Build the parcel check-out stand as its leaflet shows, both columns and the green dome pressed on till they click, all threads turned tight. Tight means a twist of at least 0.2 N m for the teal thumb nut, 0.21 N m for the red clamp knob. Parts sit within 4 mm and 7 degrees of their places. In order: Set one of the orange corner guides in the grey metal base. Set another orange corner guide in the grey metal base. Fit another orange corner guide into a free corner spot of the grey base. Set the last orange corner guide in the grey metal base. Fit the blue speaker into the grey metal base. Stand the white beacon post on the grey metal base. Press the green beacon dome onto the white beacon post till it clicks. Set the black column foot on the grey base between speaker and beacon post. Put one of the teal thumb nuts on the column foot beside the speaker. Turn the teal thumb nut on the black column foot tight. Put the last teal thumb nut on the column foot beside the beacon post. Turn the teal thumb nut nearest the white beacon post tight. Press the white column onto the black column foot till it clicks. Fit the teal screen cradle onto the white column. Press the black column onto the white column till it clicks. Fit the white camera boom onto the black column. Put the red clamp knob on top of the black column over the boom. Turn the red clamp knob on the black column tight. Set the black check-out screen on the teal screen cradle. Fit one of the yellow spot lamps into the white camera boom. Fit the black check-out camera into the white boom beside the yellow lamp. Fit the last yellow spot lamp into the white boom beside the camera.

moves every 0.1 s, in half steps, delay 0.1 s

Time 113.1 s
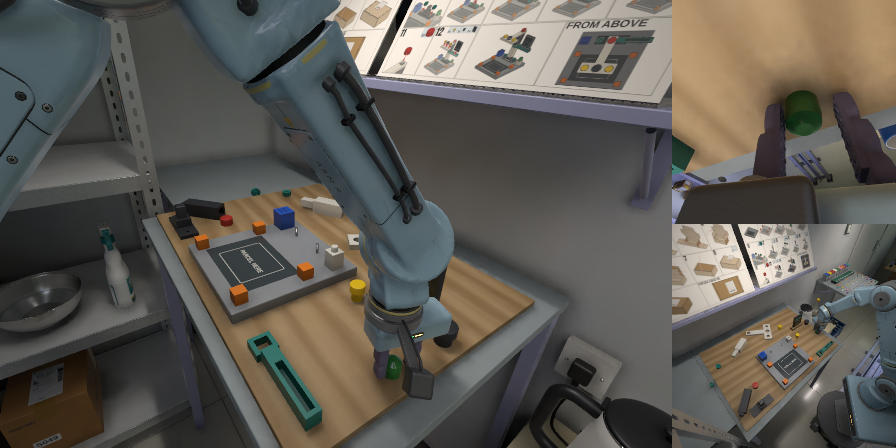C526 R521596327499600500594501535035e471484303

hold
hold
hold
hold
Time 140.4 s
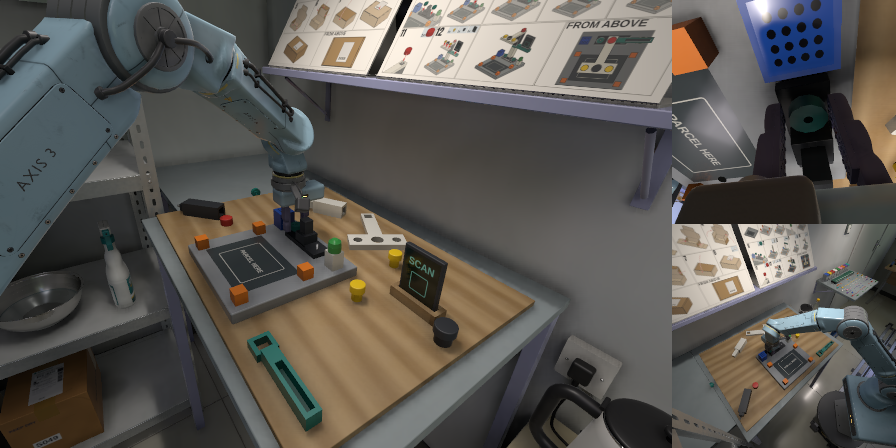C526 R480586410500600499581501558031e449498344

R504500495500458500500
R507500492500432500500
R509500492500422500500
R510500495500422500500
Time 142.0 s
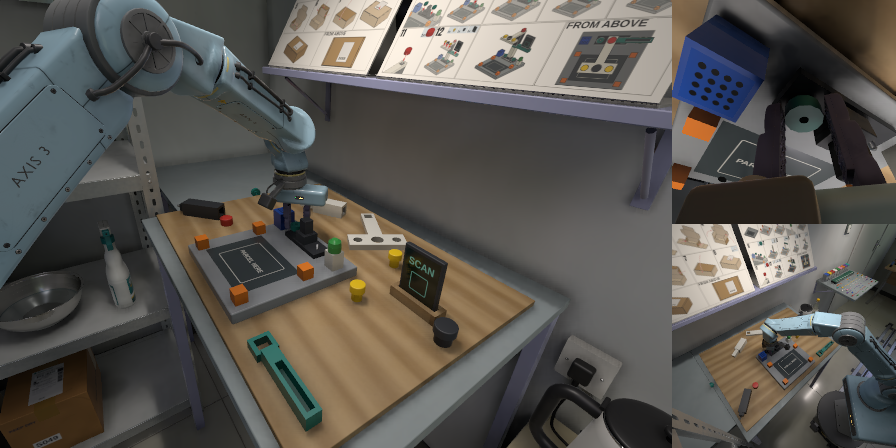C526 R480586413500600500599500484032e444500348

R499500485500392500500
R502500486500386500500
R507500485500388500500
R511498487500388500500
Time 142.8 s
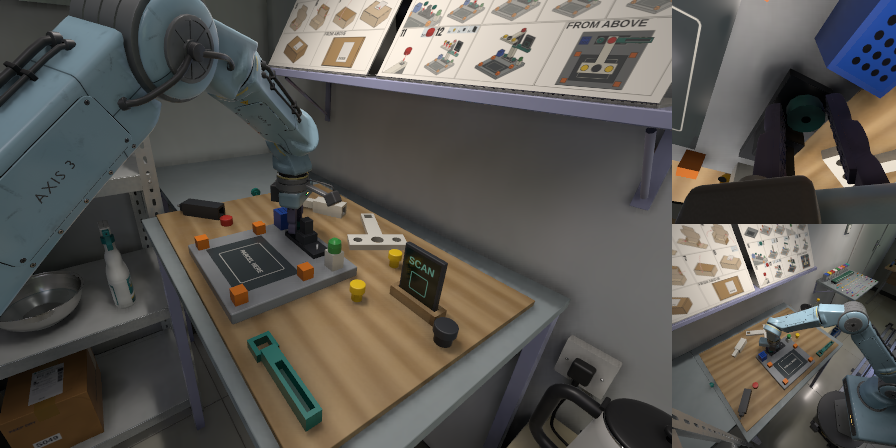C526 R482586409500600499517501598028e457499340

R489500507500596500500e464498520
R491500510500612500500e459498522
R492500512500616500500e463502522
R494500513500616500500e465506522
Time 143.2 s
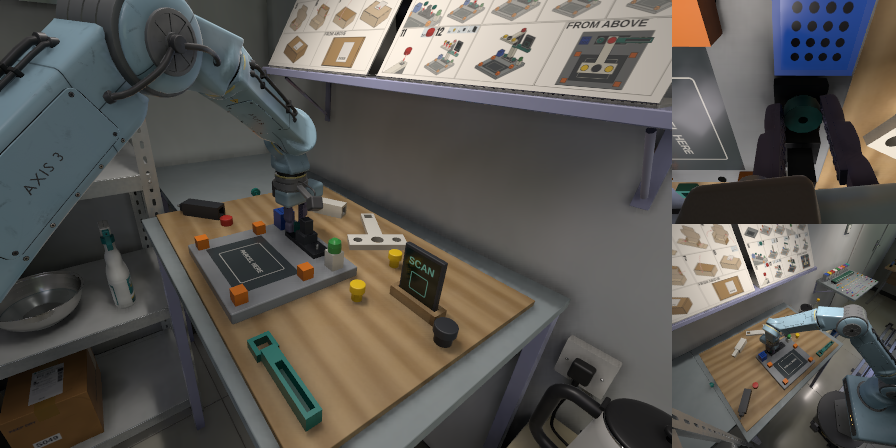C526 R481587410500600499575501566026e452499343

R498500514500612500500e467508523
R499500515500616500500e467510523
R499500510500580500506e478508516
R496500499500492500500e501498498
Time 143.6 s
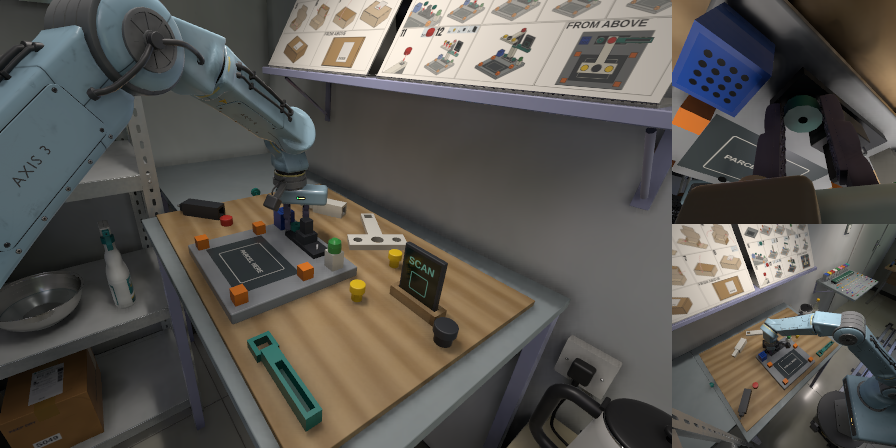C526 R480587413500600499599500489026e445500348

R496500488500416500500e521490482
R501498484500388500500e531488476
R502498486500386500500
R506500487500386500500
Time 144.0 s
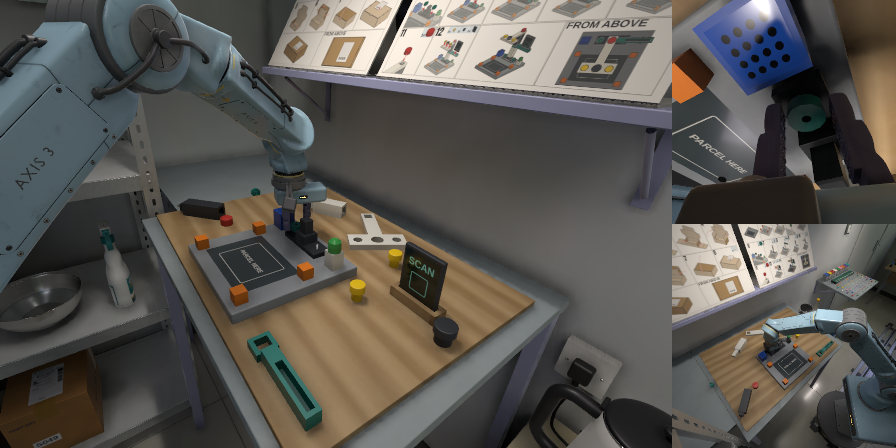C526 R480586411500600499589501545032e447499346

R510500489500388500500
R513500492500388500500
R513500494500400500492
R504502501499476502500
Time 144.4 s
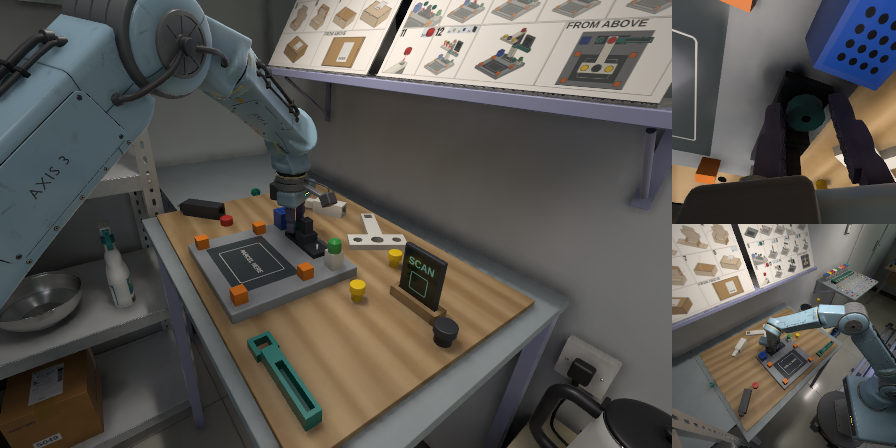C526 R482586409500600499526501596032e455498341

R494500506499562502500
R491500508500606500500
R491500510500616500500
R494500511500614500497
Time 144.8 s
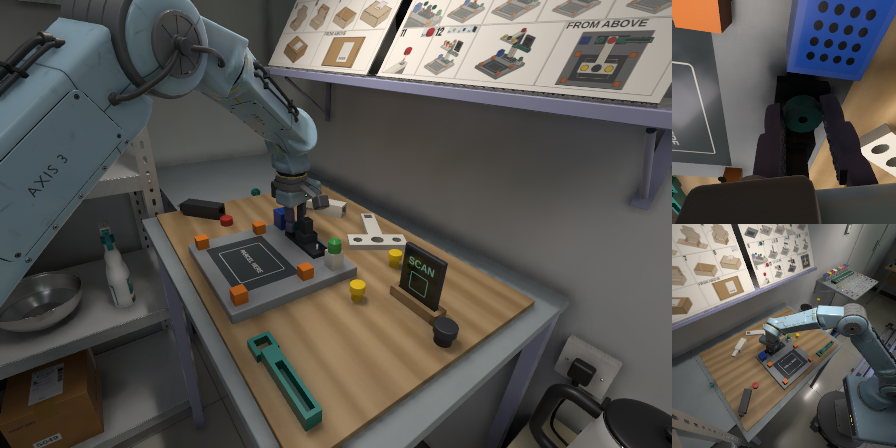C526 R481586410499600499564501577026e453499342

R496500511500614500500
R498500512500600500500
R499500510500584500500
R500500506500556500500
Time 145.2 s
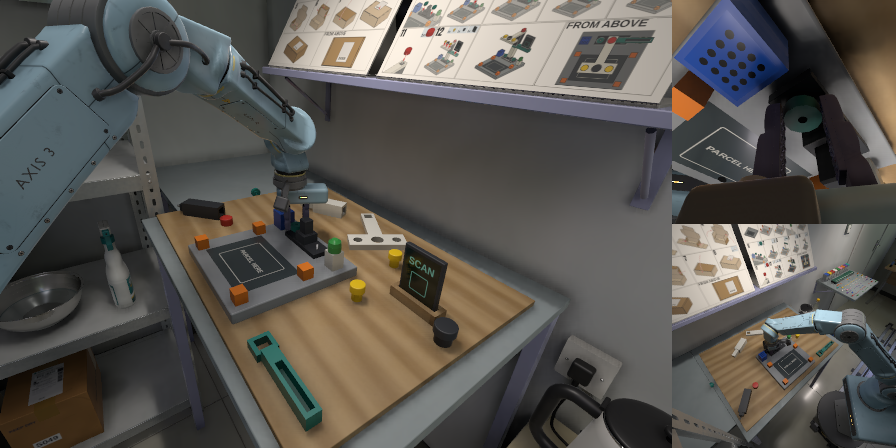C526 R480586412499600500600501509026e447500347

hold
R500500500498504499500
hold
R500500500500500500500
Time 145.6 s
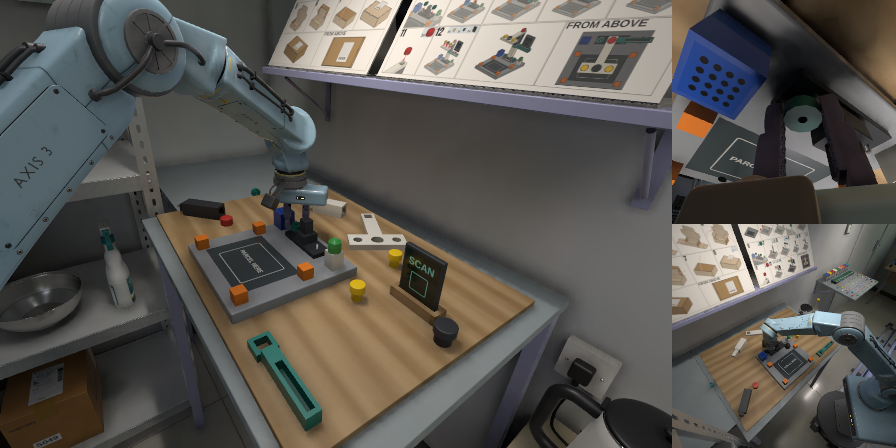C526 R480586413499600499600501492026e445500348

R500500500500500500506
R497500495500472500500
R495500490500430500500
R498500487500404500500
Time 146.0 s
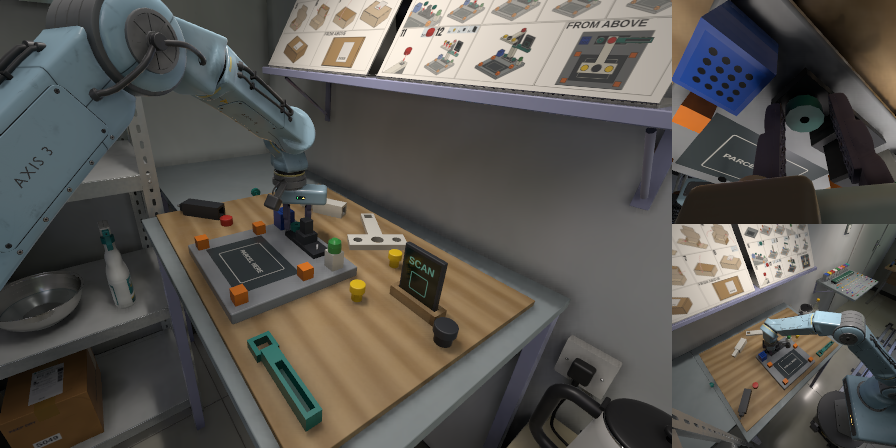C526 R480587412499600499600501507032e445500348

R502498488500396500500
R506500487502394501500
R510500489502394501500
R511500491500394500500
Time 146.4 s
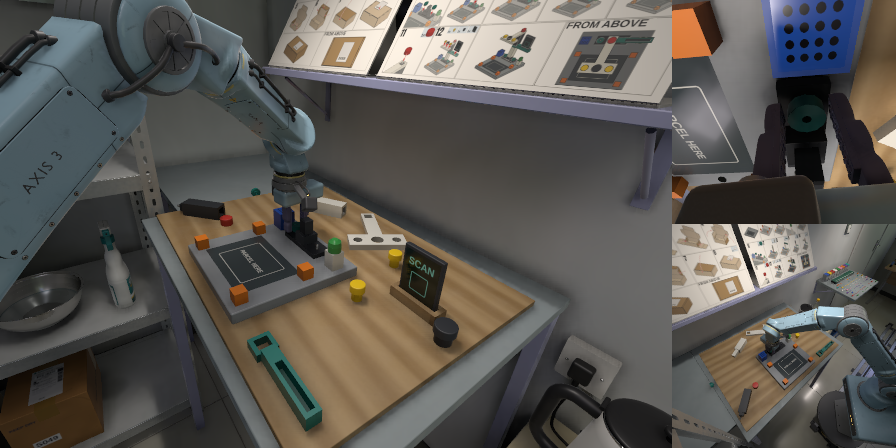C526 R480586410499600499566501575032e451498343

R513500494500394500492
R506500500500450500500
R498500506500540500500
R489500507500596500500
